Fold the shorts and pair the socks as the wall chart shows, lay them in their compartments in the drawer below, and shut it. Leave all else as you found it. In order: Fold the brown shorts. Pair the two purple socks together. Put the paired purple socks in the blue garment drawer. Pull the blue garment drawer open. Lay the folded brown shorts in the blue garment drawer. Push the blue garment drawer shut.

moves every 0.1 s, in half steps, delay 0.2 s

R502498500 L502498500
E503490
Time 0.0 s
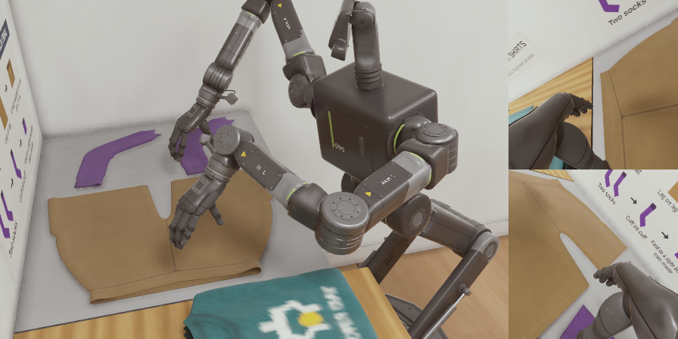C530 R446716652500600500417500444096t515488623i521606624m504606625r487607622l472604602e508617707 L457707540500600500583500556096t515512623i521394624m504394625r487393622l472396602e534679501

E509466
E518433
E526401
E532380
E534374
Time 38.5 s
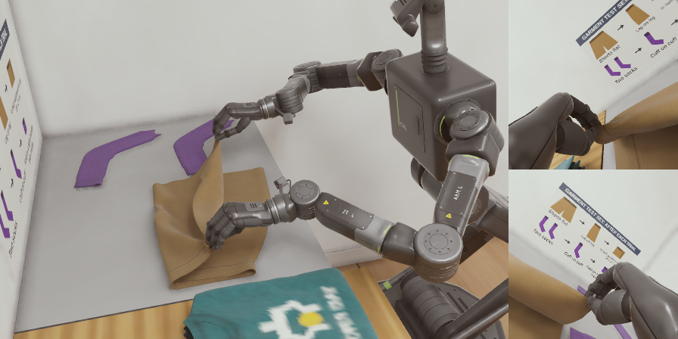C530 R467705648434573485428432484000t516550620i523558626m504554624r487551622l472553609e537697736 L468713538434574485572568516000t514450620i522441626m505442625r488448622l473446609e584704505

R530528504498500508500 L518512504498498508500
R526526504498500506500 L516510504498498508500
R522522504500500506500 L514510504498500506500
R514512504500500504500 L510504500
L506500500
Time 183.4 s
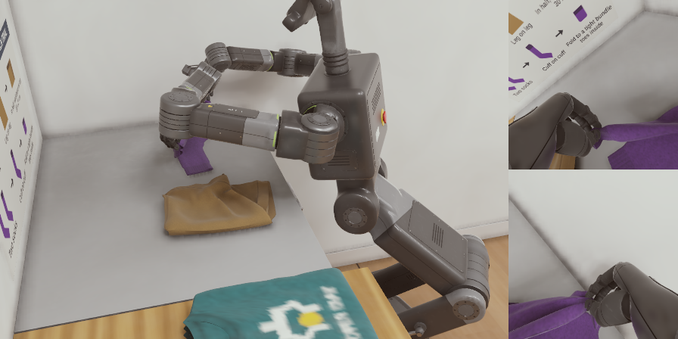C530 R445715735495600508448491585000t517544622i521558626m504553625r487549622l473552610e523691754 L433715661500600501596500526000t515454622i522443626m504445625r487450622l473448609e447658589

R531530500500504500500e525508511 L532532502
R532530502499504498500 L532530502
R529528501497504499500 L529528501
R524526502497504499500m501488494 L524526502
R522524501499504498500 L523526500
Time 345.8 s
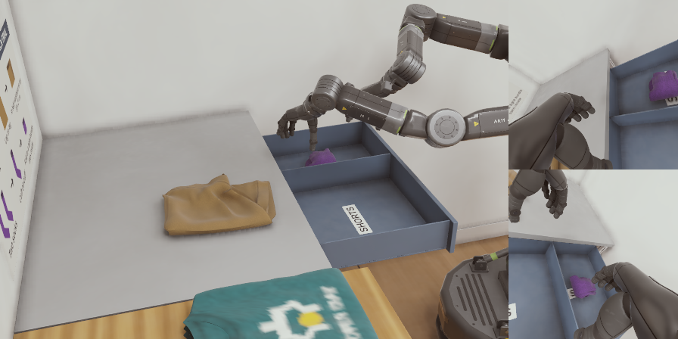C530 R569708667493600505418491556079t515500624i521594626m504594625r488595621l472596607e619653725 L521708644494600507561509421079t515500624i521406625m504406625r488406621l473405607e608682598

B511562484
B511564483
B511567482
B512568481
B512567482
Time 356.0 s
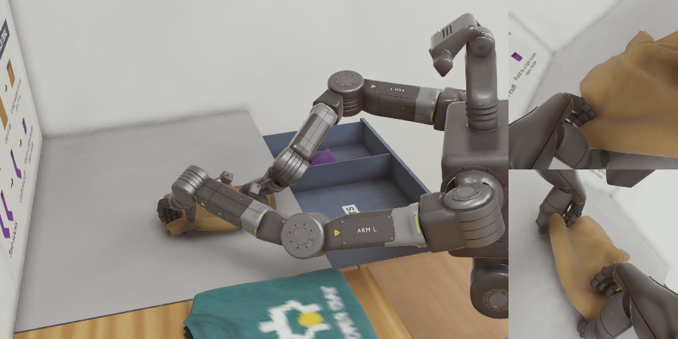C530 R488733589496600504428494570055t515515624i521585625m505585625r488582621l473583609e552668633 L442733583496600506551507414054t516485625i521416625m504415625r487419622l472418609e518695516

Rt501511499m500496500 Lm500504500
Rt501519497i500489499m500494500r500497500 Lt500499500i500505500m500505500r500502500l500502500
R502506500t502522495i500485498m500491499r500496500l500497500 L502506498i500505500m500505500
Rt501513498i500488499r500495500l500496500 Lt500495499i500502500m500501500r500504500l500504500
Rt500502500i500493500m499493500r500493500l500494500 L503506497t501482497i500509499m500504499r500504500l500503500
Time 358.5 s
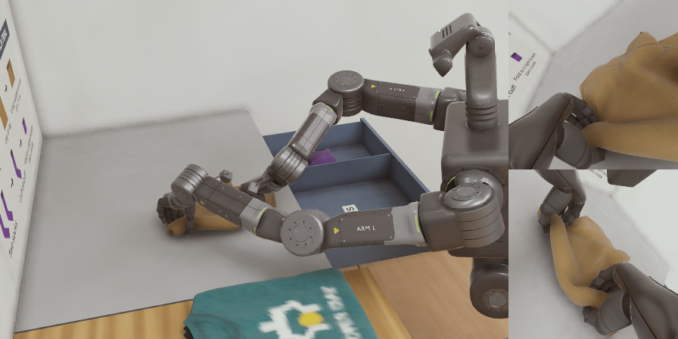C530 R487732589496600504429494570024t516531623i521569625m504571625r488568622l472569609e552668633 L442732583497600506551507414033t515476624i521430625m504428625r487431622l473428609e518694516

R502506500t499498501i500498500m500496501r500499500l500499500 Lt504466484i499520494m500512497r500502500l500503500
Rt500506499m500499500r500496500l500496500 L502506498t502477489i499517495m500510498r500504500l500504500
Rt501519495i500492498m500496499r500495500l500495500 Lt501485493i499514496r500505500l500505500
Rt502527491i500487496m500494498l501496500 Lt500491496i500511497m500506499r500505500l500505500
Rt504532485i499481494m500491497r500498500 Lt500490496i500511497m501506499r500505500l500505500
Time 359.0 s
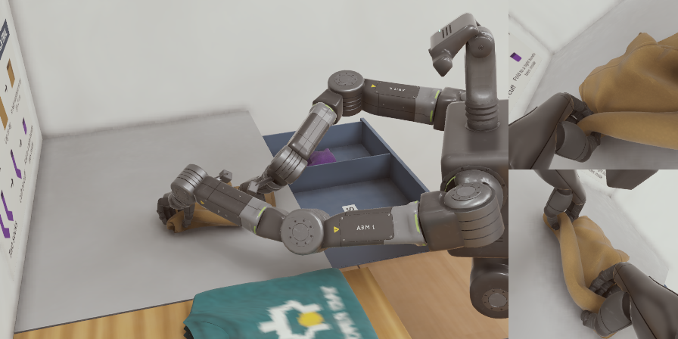C530 R487732590496600504428494570022t515532623i521567625m504569625r488566622l472568609e552668633 L442733583497600506551507414004t517456619i520437624m504436624r487435622l473434609e518694517

R502506500t504527486i499481494m500491497r500497500l500498500 Lt500492497
Rt504527485i499479493m500490497l500498500 L502508498t502481491i500516495m501509498r500503499
Rt505527484i499479492m500489497r500496499 L500508498t502475487i500519493m500510497r500503499l500501500
R502506500t505529483i499477491m500488497r500496499l500497500 Lt503472484i499521492m500511496l500501500
Rt505530482m501488496r500495499l500497500 L502506498t503471483i499522491m500511496
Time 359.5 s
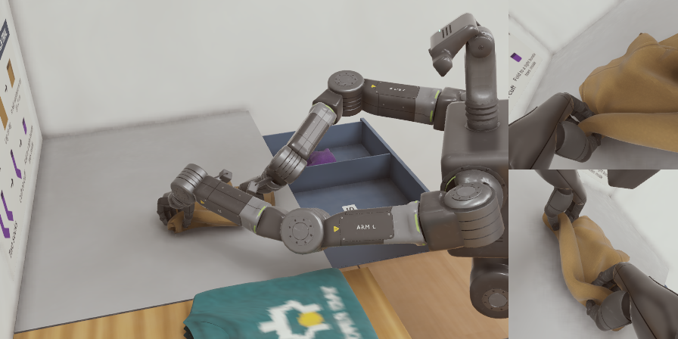C530 R487732590496600504428494570005t516544620i521563624m504566624r487564622l472564609e552668633 L442732584497600506551507414004t518457620i521438624m504438624r487439622l473438609e518693517

R502506502i499476491m501488496 L502506498t503470482m500512495r500503499l500502500
Rt505531481i499476490m501487495r500495500l500498500 Li499523490r500504499
R502506502 L502506500t502470482i496523490m501513495l500502500
Ri501475490 Lt502469481
Rl500499500 Li490521491r501504500l500501500
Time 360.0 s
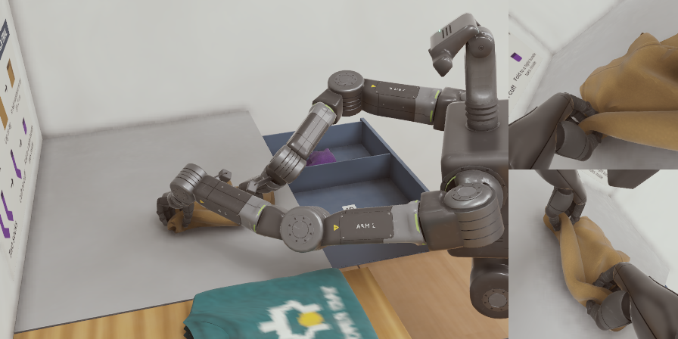C530 R486732590496600504428494569005t517544621i524562625m504564624r487562623l472561609e552668633 L442732584497600506551507414002t520456620i529440624m504438624r487440622l473441609e518693518

Ll500501500
Li493523490m500513495
Rm501488496r501497499 L499508496498498500500t503469481i502525490r500503499l500501500
Rt506532480 Lm500513495
Lt504468480l500501500
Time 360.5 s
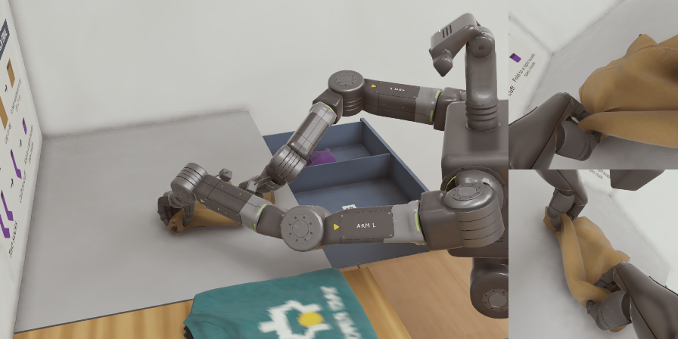C530 R486732590496600504428494569004t515544621i517563625m504564624r487561623l472560609e552668633 L442732584497600506550507414001t517456620i516439625m504440625r487443623l473442609e518693518

Ri503474489r500496499l500499500 Lt504467480i504525489r500503499l500501500
Rm500487495 Lm501513494
Li503526489l500501500
Rt504533480
Lt503467479l500501500
Li499527488m501514494r501503499
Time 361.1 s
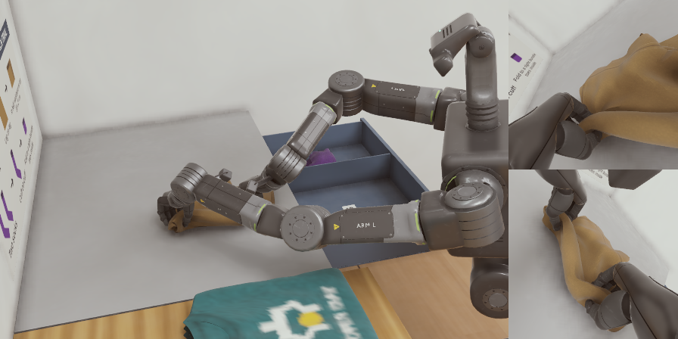C530 R486732590496600504428494570004t517544621i521562625m504563625r487560623l472559609e552668633 L442732584496600506551507414001t520456621i520439626m504441625r487444622l473444609e518693518

Rt504533479 L503508497t501466479l500501500
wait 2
Li500528487l500501500
Lt502466478
Lr500503500
hold
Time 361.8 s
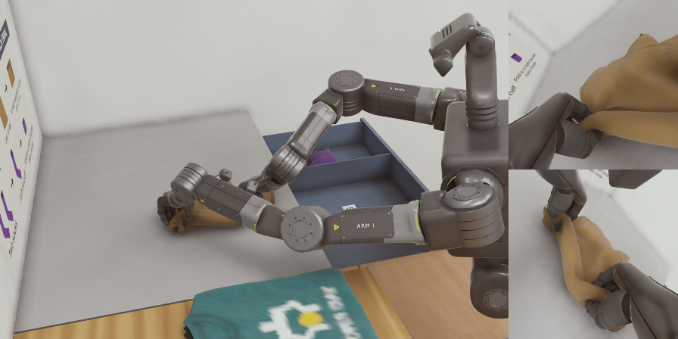C530 R486732590496600504428494570004t517544621i521562625m503563625r487560623l472559609e552668633 L442732584496600506551507414001t520456621i521439626m503441625r488445622l473445609e518693518

hold
hold
Lt501465478
hold
hold
Lm501514494
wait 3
R502502498 L502506498
R502498500 L502500498
R502494500 L503496497i498529487m502514493l499501500
R502488500 L504490499t501464477
R502484500i498474489 L504484499
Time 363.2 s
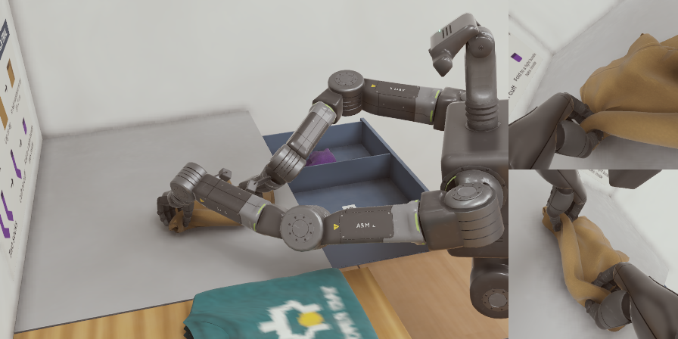C530 R486732590496600504428494570004t517544621i522562625m503563625r487560623l472559609e552667633 L442732584497600505551506414001t521456622i522439626m503442626r487446623l473446609e518693518

R502480500r501497499 L504476501500498500500r500503499
R500476502l500499500 L504474501
R500472502i498473489m501487495 L504472501m500514493
R501468504r500497499 L507468503500498500500
R501466504t504534479 L507466503
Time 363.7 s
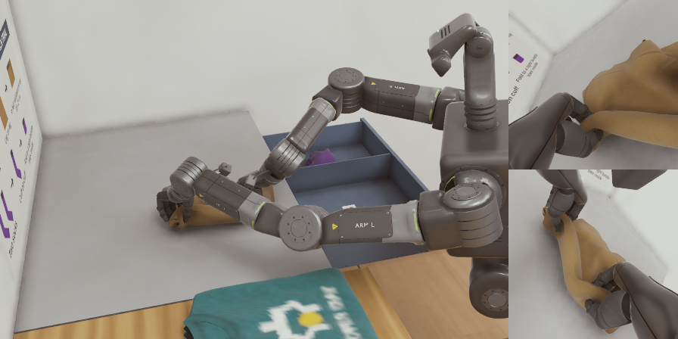C530 R486727591496600504428495569004t517544621i522562625m503563625r488559622l472558609e553665634 L442727584497600505552506415000t520456622i520439626m504443625r487447622l472447609e518691517

R503464505i498473488r500497499l501499500 L507464505
R506464507t504535478m501487494r500497499 L508462507t502463476l500501500
R506462509i498472488e508476509 L508460507500498500500
R506460511500498500500m501486494r500497499l500499500 L508458507
R508458510 L508458509i499530486
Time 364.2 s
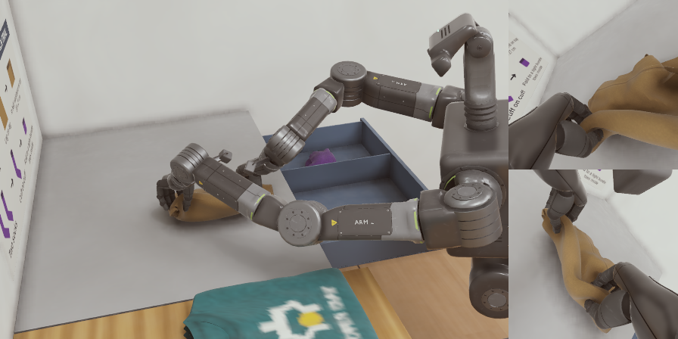C530 R486719592496600504428495570004t518544621i523562626m503562625r487558622l473557609e554661636 L443720585497600505552506415000t520456622i520439626m502443625r487448622l472447609e517689518

R508460510t504536478r501497499 L508460509m502514493
R508462509i499472487 L508464507
R508466509 L508464507
R508468509t504536477i499471487r500497500 L508468507498498500500r500502500
R506470509m501486494l500499500 L506470507
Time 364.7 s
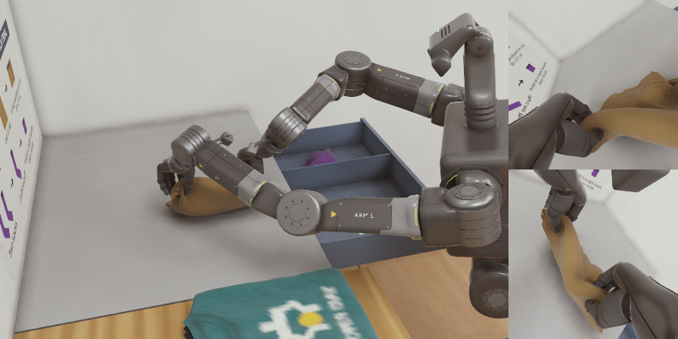C530 R488708595496600503428495569003t517544622i521562626m503561625r488557622l473556609e557655639 L444709588497600505553506415000t521456622i521439626m502444625r487448622l472447609e517682520

R505482503502498498500 L505482503
Lm503513494
R502498498500500500500r500497499
hold
L503498497m501514493
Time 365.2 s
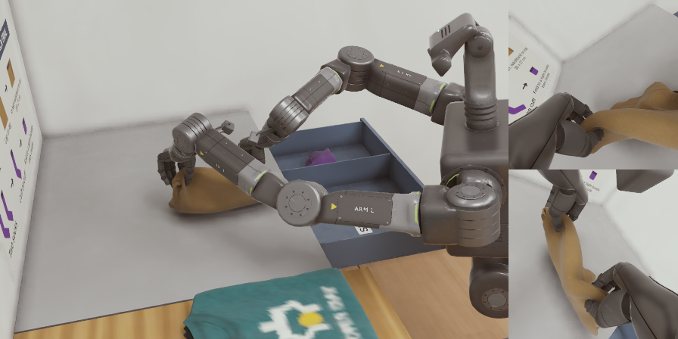C530 R489704596497600504427495568003t517544622i521562626m503561626r487556623l472555609e558653640 L445704589497600504553505416000t521456622i521439626m503444625r487449622l472447609e517679521

hold
hold
hold
hold
hold
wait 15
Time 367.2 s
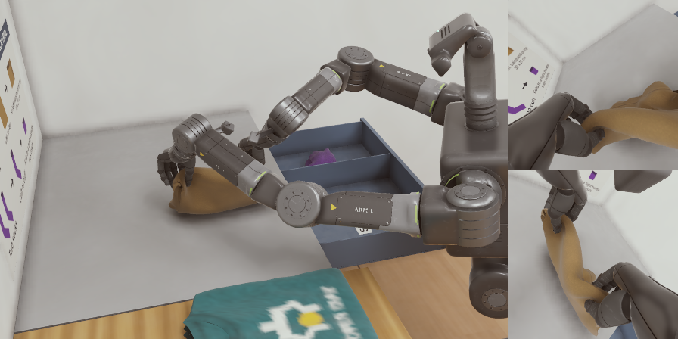C530 R488704596497600504427495568003t517544622i521562626m503561626r487556623l472555609e558653640 L445704589497600504553505416000t523457622i521439626m505445625r487450622l472447609e517680521

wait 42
R502486502 L504486501
R503476505 L505476503
R504468507e507482503 L507466505
R506466509500498500500e509478504 L510464506502498500500
R508462509 L510460508
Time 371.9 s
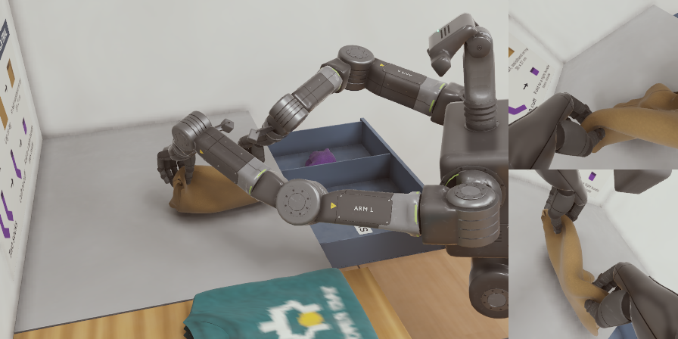C530 R488701597497600504427495568003t517544622i521562626m503561626r487556623l472555609e559651640 L445702590497600504554505416000t524456622i521439626m505445625r487450622l472447609e517677522

R508458509 L510458508e501464504
R510460510500498500500 L514458509e500466502
R513456512 L514456507e502468502
R517454511502498502500 L519454510500498500500e505468503
R519456510 L520456508
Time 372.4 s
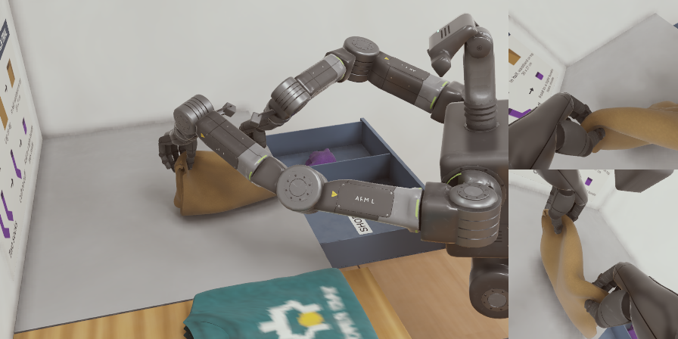C530 R490692600496600503426495567003t517544622i521562626m503561626r487556623l472555609e562646643 L447692592497600505554506416000t524456622i521439626m505445625r487450622l472447609e517670523

R519458512500498500500 L523456509502498500500
R521460512 L523460511e504478501
R523462513500498500500 L525462511e502478500
R525466513 L524464509500498500500
R525468513 L526466509
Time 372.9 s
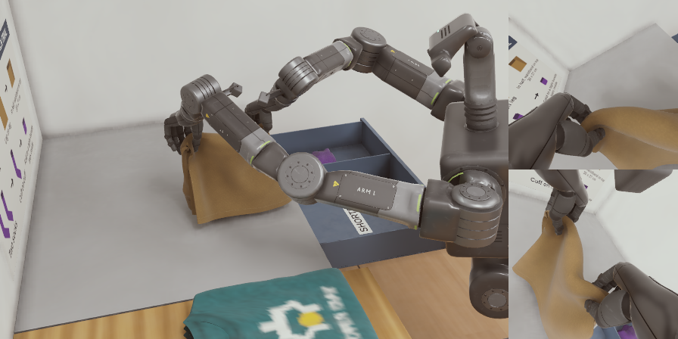C530 R495681603496600504425494566003t517544622i521562626m503561626r487555623l472555609e567641646 L452681595497600505555506417000t524456622i521439626m505446625r487450622l472447609e517664522

R523470511500498500500 L527468511
R521474512 L524474509500498500500
R519478510 L520480506
R513486503 L513486503
hold
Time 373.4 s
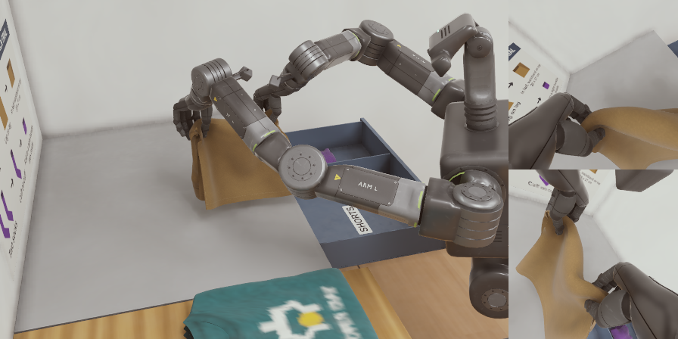C530 R500674607495600504424494565003t517544622i520562626m503561626r487555623l472555609e571639650 L458674598497600505557506418000t524456622i521439626m505446625r487450622l472447609e518662523

hold
hold
hold
hold
L501496496
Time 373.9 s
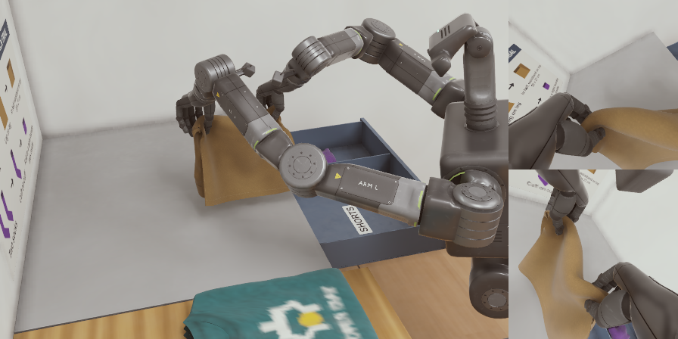C530 R501673607495600504424494565003t517544622i520562626m503561626r487555623l472555609e571639651 L459673599497600505557506418000t524456622i521439626m505446625r487450622l472447609e518661523

hold
hold
hold
hold
hold
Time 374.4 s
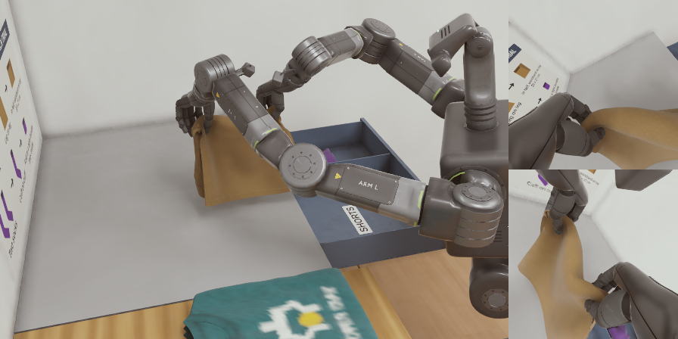C530 R501673607495600504424494565003t517544622i520562626m503561626r487555623l472555609e571639651 L458673598497600505557506418000t524456622i521439626m505446625r487450622l472447609e518661523

hold
hold
hold
hold
hold
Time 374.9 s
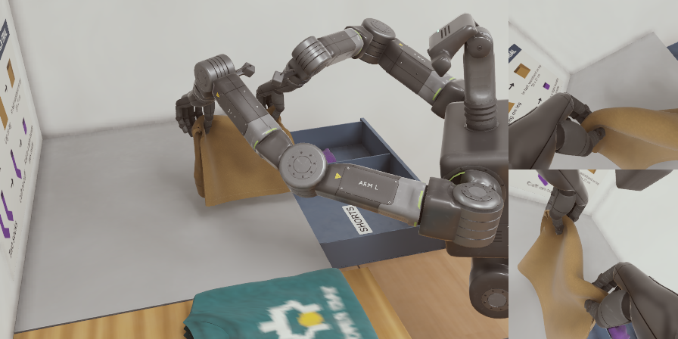C530 R501673607495600504424494565003t517544622i520562626m503561626r487555623l472555609e571639651 L458673598497600505557506418000t524456622i521439626m505446625r487450622l472447609e518661523

hold
hold
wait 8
B499498500
B495492499
B489483498
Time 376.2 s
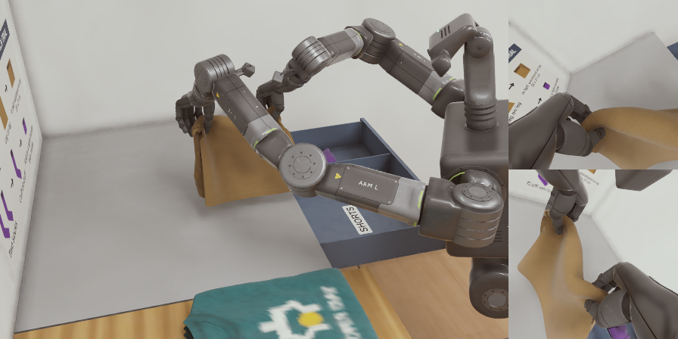C530 R501673607496600504424494565003t517544622i520562626m503561626r487555623l472555609e572639651 L459673599497600505557506418000t524456622i521439626m505446625r487450622l472447609e518661523

B483473496
B478464495
B473456494
B469451493
B466447492
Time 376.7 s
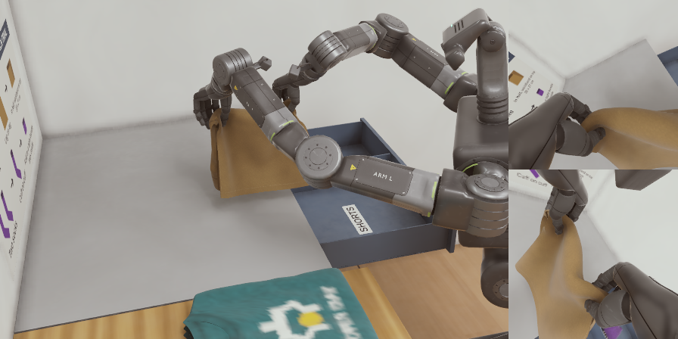C530 R517673621495600504425494566003t517544622i520562626m503561626r487555623l472555609e587639664 L474673613497600505555506417000t525456622i521439626m505446625r487450622l472447609e532661537

B465445492
B465444492
B466445492
B468448493
B471453494
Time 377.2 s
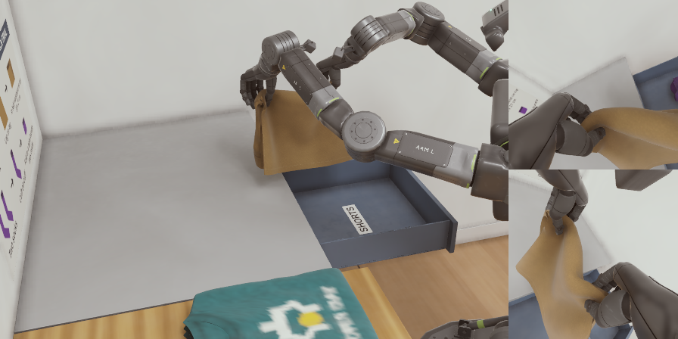C530 R546673647496600504427494568003t517544622i520562626m503561626r487555623l472555609e617639687 L503673640497600505553506415000t525456622i521439626m505446625r487450622l472447609e558661562

B474459494
Ri499470487 B479467495
B485475497
Rt504537477 B491485498
B496494499
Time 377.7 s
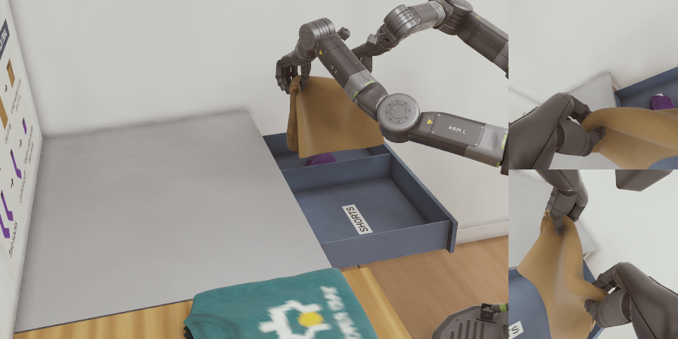C530 R566673664495600504428494570003t517544622i521562626m503561626r487555623l472555609e638639702 L523672658497600505551506414000t525456622i521439626m505446625r487450622l472447609e577661579

Rt504537476m502486493r501497499l500499500
R501496496t505538476
Ri499469486
R507494502500500500500
hold
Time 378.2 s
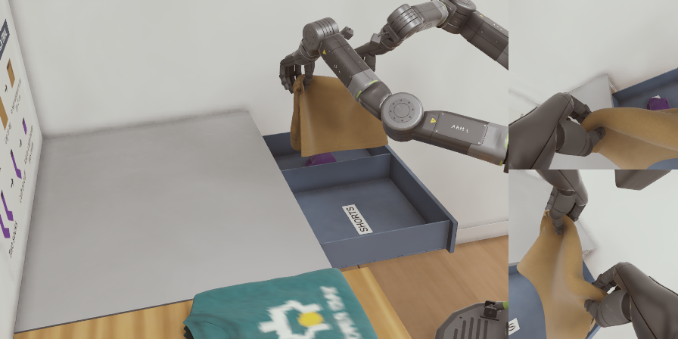C530 R567673665496600504428494570003t518544622i521563627m504561626r487555622l472554609e640639704 L524673659498600505551506414000t525456622i521439626m505446625r487450622l472447609e579661580

hold
hold
hold
hold
hold
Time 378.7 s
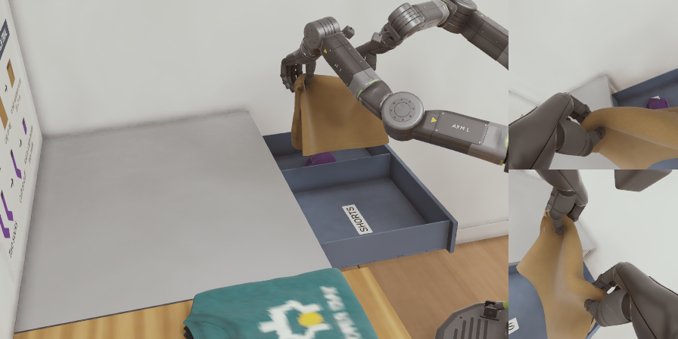C530 R567673665496600504428494570003t518544622i520563627m504561626r487554622l472554609e640639704 L524673659497600505551506414000t525456622i521439626m505446625r487450622l472447609e579661580

hold
hold
hold
hold
hold
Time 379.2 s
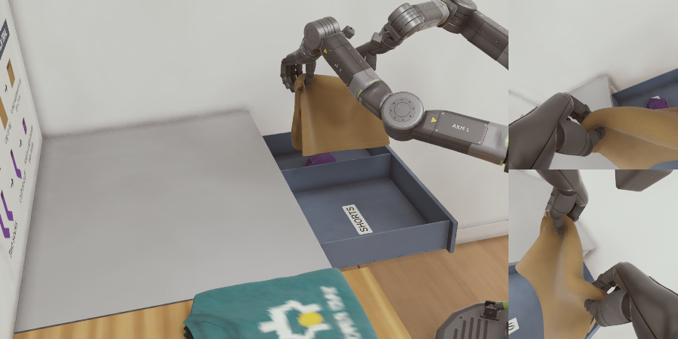C530 R567673665496600504428494570003t518544622i520563627m504561626r487554622l472554609e640639704 L524673659497600505551506414000t525456622i521439626m505446625r487450622l472447609e579661580

hold
hold
hold
hold
hold
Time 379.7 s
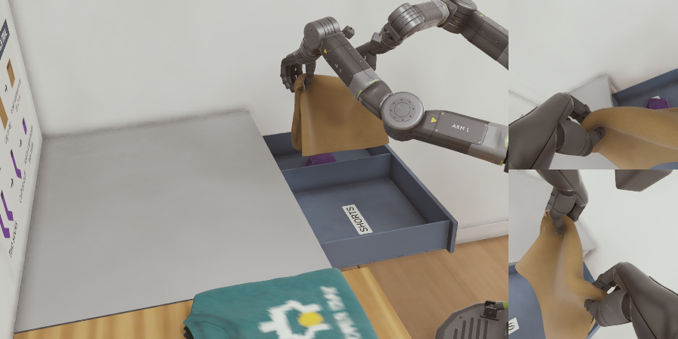C530 R567673665496600504428494570003t518544622i520563627m504561626r487554622l472554609e640639704 L524673659497600505551506414000t525456622i521439626m505446625r487450622l472447609e579661580

hold
hold
hold
hold
hold
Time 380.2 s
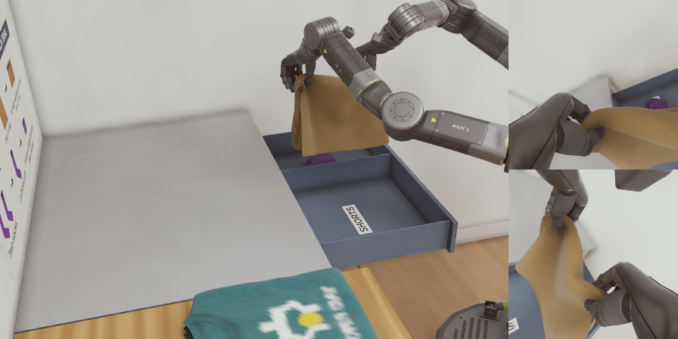C530 R567673665496600504428494570003t518544622i520563627m504561626r487554622l472554609e640639704 L524673659497600505551506414000t525456622i521439626m505446625r487450622l472447609e579661580

hold
hold
hold
hold
hold
hold
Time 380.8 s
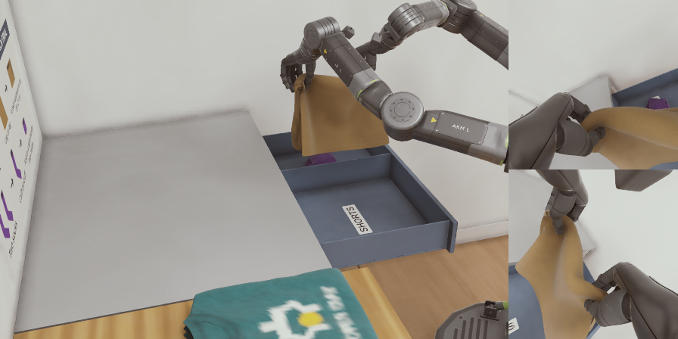C530 R567673665496600504428494570003t518544622i520563627m504561626r487554622l472554609e640639704 L524673659497600505551506414000t525456622i521439626m505446625r487450622l472447609e579661580

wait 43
R507508496 L507506496
R511518495 L511518495
R513524496 L515526494
R515526496502500501500 L515528494502500501500
R515530494 L517532493
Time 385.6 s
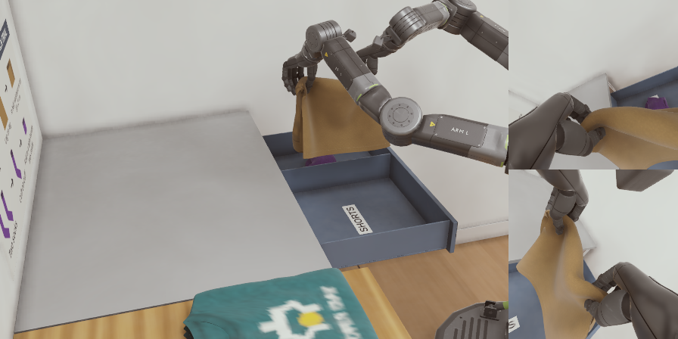C530 R569676665496600504428494570003t518544622i520563627m504561626r487554622l472554609e640640705 L526676659497600505551506414000t525456622i521439626m505446625r487450622l472447609e577666578

R515534494 L515534494
R515538496501500502500 L515536496502500501500
R513540496 L513538496
R512542497502500501500 L509542495
R507542496e497514503 L505542496501500502500
